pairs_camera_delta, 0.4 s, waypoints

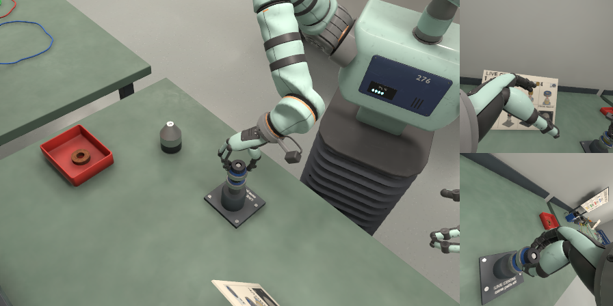R 20 28 844, -8 65 75, -99 -15 2, 33, tips 12 16 104, 20 62 105, 5 62 105. L 315 91 564, -79 2 62, 50 -57 65, 81, tips 13 10 103, 18 -89 104, 3 -89 105. Base. Camera 806, 8 -65 -75

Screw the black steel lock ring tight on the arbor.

R: position x=-2 y=+0 z=+0 rotation rx=+3.6 ry=-28.3 rz=-32.5 grip=+5 thumb thumb_x=+0 thumb_y=-2 thumb_z=+0 index index_x=+0 index_y=+2 index_z=+0 middle middle_x=+0 middle_y=+3 middle_z=+0 | L: position x=-1 y=-1 z=+0 rotation rx=-0.1 ry=+0.0 rz=+0.0 | base forward=+0 left=+0 turn_left=+0.0
